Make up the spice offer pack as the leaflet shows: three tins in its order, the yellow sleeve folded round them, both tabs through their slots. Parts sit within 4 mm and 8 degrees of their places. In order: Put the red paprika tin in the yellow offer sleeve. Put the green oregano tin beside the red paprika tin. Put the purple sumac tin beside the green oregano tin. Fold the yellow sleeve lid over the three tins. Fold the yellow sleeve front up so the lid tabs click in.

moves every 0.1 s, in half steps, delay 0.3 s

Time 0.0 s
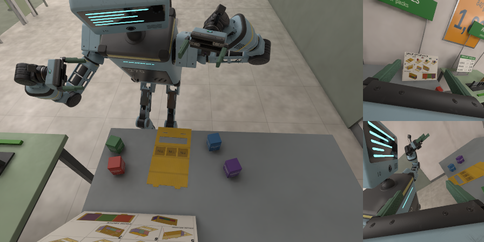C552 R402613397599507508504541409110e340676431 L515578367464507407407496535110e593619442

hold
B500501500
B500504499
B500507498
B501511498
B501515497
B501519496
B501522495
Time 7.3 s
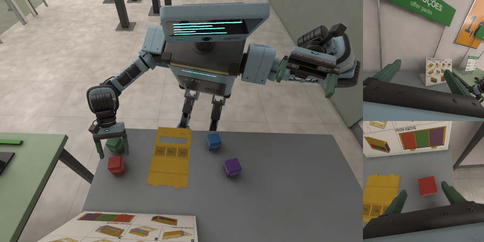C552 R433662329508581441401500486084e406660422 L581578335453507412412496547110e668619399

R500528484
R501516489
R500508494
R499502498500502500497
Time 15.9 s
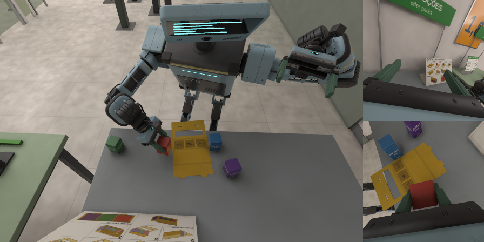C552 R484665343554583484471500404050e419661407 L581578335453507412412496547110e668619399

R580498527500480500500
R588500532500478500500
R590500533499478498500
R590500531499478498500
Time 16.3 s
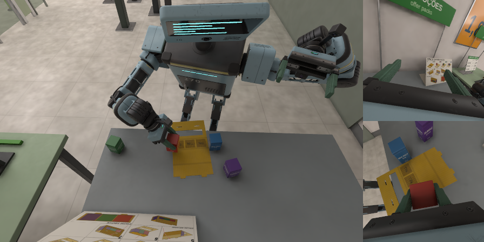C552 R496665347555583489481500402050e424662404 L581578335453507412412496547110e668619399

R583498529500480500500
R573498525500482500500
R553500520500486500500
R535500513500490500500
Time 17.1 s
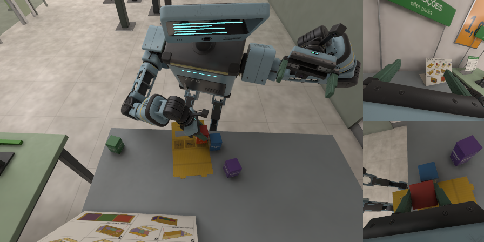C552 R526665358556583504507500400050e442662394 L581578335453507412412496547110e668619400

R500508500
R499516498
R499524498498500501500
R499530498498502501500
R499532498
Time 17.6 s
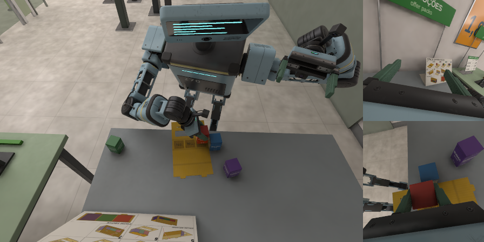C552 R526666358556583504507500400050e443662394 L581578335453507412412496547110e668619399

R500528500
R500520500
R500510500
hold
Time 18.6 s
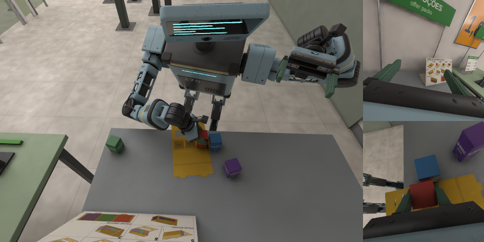C552 R526675357556583503506499400050e441667396 L581578335453507412412496547110e668619399

hold
hold
hold
R498492499
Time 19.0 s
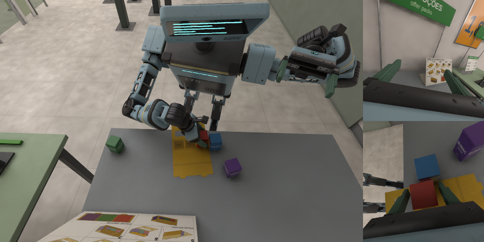C552 R526675357556583503506500400073e442667396 L581578335453507412412496547110e668619399

R496478499
R489462499500502500500
R479450500500506500500e494480493
R466452499500514500500
R456466498500522500500
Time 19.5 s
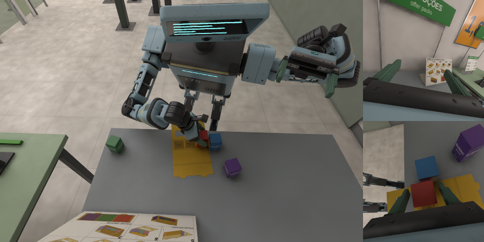C552 R525672357556583503506500400073e441665396 L581578335453507412412496547110e668619399

R448484498500528500503
R443494497500532500500
R441500496500536500500
R441502496500536500500
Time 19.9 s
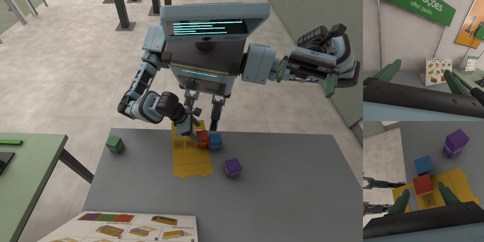C552 R517663357556583496493499400073e437662396 L581578335453507412412496547110e668619399

R439500496500536500500
R439500496500536500500
R439500498500536500503
R439502498502536499500
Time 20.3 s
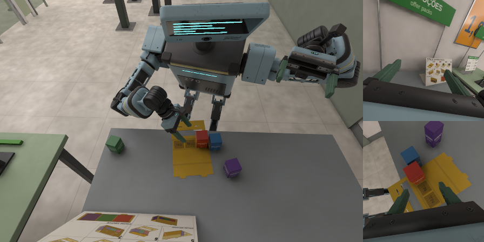C552 R504663356553583481467499406076e427663402 L581578335453507412412496547110e668619399

R439502496500536500500
R439500496500534500500
R437500499500534500500
R437500499500536500500
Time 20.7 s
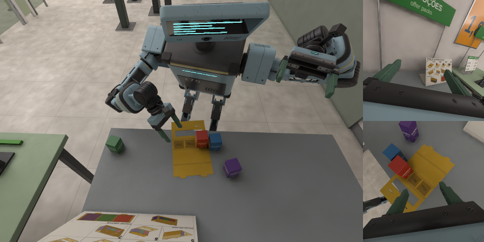C552 R491663355546583467442500418079e418664410 L581578335453507412412496547110e668619399

R437502499500536500503
R437500497500536500500e479502529
R437502497502536501503
R437500499500536500500
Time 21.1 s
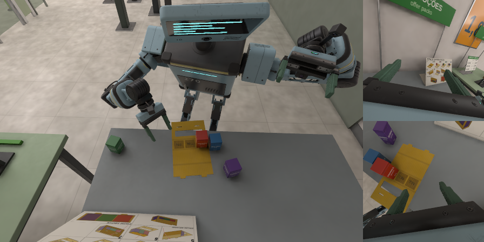C552 R477663355536582456423499436079e411664417 L581578335453507412412496547110e668619399

R437500499500536500500
R435500499500536500500
R435502499500536500500
R436500501501536502503
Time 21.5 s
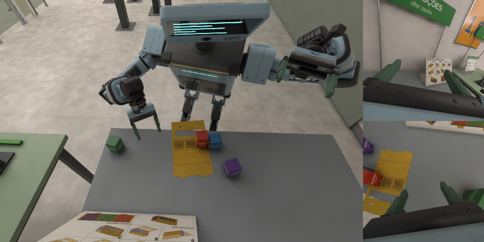C552 R463663355523582448409500460083e406664424 L581578335453507412412496547110e668619399

R436500501501536502500
R436500501500536500500
R436502501500534500500
R436502501500534500500
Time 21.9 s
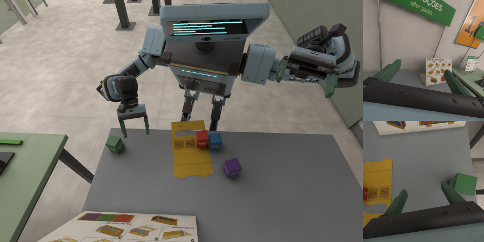C552 R449663355507583444401499486086e402663429 L581578335453507412412496547110e668619399

R438500501500536500500e486484518
R442498502500534500503
R451500503500528500500
R465502501500518500500e491488511
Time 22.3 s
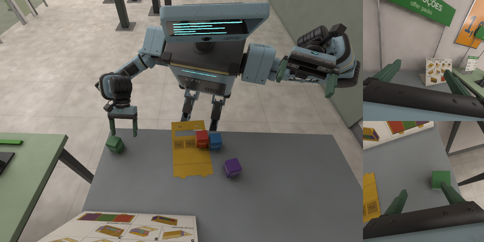C552 R435663355493583444401500512086e399661434 L581578335453507412412496547110e668619399

R481500499501510502500e490486507
hold
R500500500500502500500
R500500500
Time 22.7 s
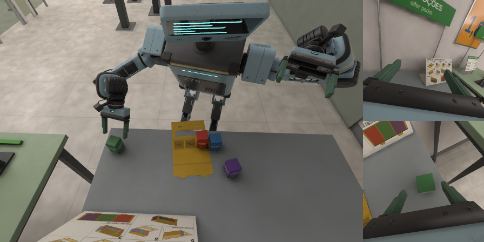C552 R426663355483583446405500530089e397659437 L581578335453507412412496547110e668619399

hold
R499504498500500500497
R496512495500500500497
R494526487
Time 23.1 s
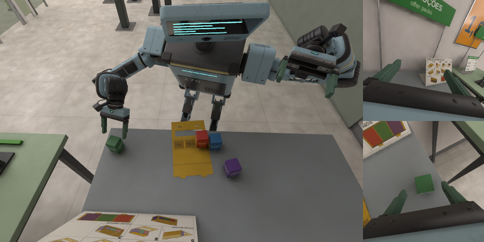C552 R425663355482583447405499532089e396657437 L581578335453507412412496547110e668619399

R490538480
R489542476500500500493
R492536477
R495528483
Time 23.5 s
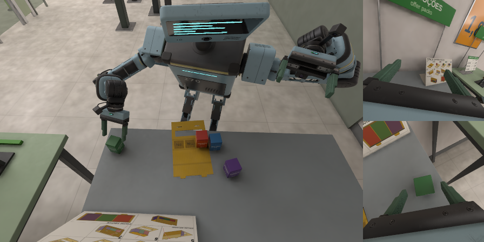C552 R425667353482583447405499532086e397659438 L581578335453507412412496547110e668619399

R497520488
R496510495
hold
R500500500
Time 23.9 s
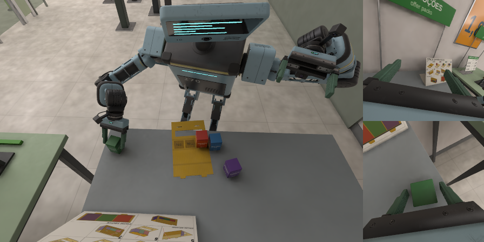C552 R423674349482583447405499532079e398662438 L581578335453507412412496547110e668619399

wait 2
R500500500500500500460
R500500500500500500460
R500500500500500500460
R500500500500500500460
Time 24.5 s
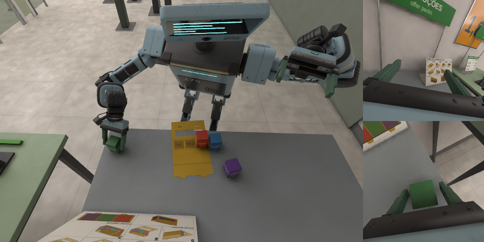C552 R423675348482583447405499532079e398662438 L581578335453507412412496547110e668619399

R500500500500500500460
R500500500500500500490
R500494500500500500490
R500482500500500500490
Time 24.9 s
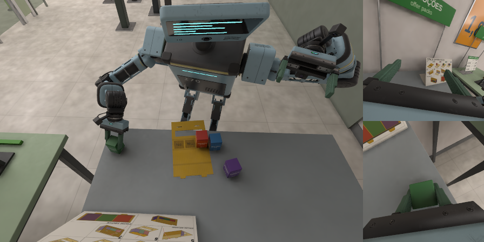C552 R423675348482583447405499532050e398662438 L581578335453507412412496547110e668619399

R502468499500496500500
R508456500500494500500
R521456500500488500500
R535466501500478500500
R548478501500470500500
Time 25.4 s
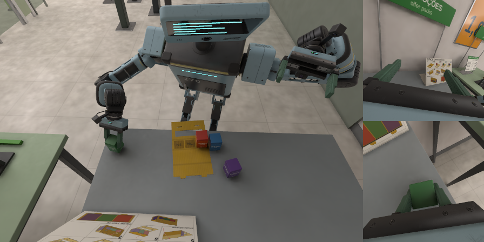C552 R423671348482583447405499530050e398661437 L581578335453507412412496547110e668619399

R555486503500466500500
R557490503500464500500
R559490502500464500500
R559492504500464500500
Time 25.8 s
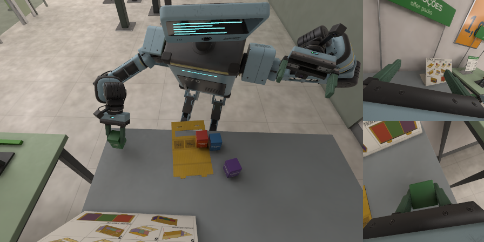C552 R430664349490583445401499516050e398658434 L581578335453507412412496547110e668619399

R559492504500464500500
R559492504502464499500
R559492504502464499500
R557492505499464498500
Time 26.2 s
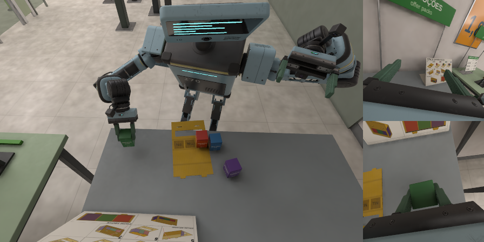C552 R443662349505583444401499489050e400658431 L581578335453507412412496547110e668619399

R557490505499464498500
R555490505500464500500
R557492505500464500500
R557492505500464500500
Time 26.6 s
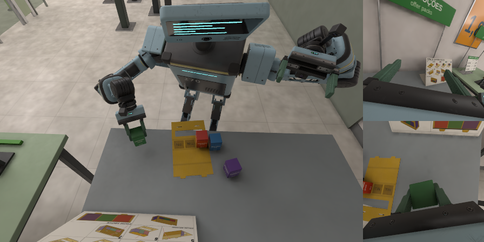C552 R455660350521583448407500463050e402659426 L581578335453507412412496547110e668619399

R558490507500464500500
R556490507500464500500
R556492507500464500500
R556492507500464500500
